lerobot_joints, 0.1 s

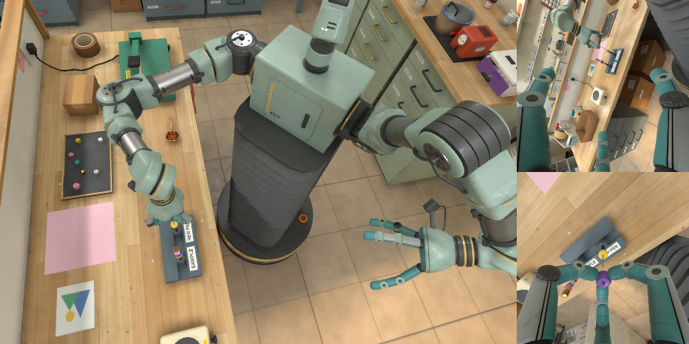R joints 85 27 -77 99 -137 127 45, 500 -106 176, 0 1 -100, -95 33 0, 16, tips 0 -16 132, 14 8 132, -14 7 132. L joints 148 12 111 117 7 132 28, 329 353 382, 38 -79 -49, -89 -18 -41, 142, tips 0 82 147, 71 -41 147, -71 -41 147. Torso joints 436. Base. Camera 660 190 1037, -44 -19 -88, -57 81 11
{"right_j1.pos": 85.1, "right_j2.pos": 27.0, "right_j3.pos": -76.5, "right_j4.pos": 98.9, "right_j5.pos": -137.4, "right_j6.pos": 126.5, "right_j7.pos": 45.3, "right_grip.pos": 11, "right_thumb_x.pos": 0.0, "right_thumb_y.pos": -15.6, "right_thumb_z.pos": 131.8, "right_index_x.pos": 14.4, "right_index_y.pos": 8.0, "right_index_z.pos": 132.1, "right_middle_x.pos": -13.9, "right_middle_y.pos": 7.4, "right_middle_z.pos": 132.1, "left_j1.pos": 147.9, "left_j2.pos": 12.0, "left_j3.pos": 110.5, "left_j4.pos": 117.4, "left_j5.pos": 7.3, "left_j6.pos": 132.3, "left_j7.pos": 28.5, "left_grip.pos": 100, "left_thumb_x.pos": 0.0, "left_thumb_y.pos": 82.0, "left_thumb_z.pos": 146.6, "left_index_x.pos": 71.1, "left_index_y.pos": -41.0, "left_index_z.pos": 146.5, "left_middle_x.pos": -71.1, "left_middle_y.pos": -41.0, "left_middle_z.pos": 146.5, "t1.pos": 436.2, "forward.pos": 0.0, "left.pos": 0.0, "turn_left.pos": 0.0}

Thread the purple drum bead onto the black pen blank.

{"right_j1.pos": 85.4, "right_j2.pos": 26.8, "right_j3.pos": -77.0, "right_j4.pos": 99.0, "right_j5.pos": -137.6, "right_j6.pos": 126.8, "right_j7.pos": 45.4, "right_grip.pos": 1, "right_thumb_x.pos": 0.0, "right_thumb_y.pos": -13.6, "right_thumb_z.pos": 130.2, "right_index_x.pos": 9.8, "right_index_y.pos": 5.5, "right_index_z.pos": 129.4, "right_middle_x.pos": -9.3, "right_middle_y.pos": 5.2, "right_middle_z.pos": 129.4, "left_j1.pos": 147.9, "left_j2.pos": 12.0, "left_j3.pos": 110.5, "left_j4.pos": 117.4, "left_j5.pos": 7.3, "left_j6.pos": 132.3, "left_j7.pos": 28.5, "left_grip.pos": 100, "left_thumb_x.pos": 0.0, "left_thumb_y.pos": 82.0, "left_thumb_z.pos": 146.6, "left_index_x.pos": 71.1, "left_index_y.pos": -41.1, "left_index_z.pos": 146.5, "left_middle_x.pos": -71.1, "left_middle_y.pos": -41.0, "left_middle_z.pos": 146.5, "t1.pos": 436.2, "forward.pos": 0.0, "left.pos": 0.0, "turn_left.pos": 0.0}
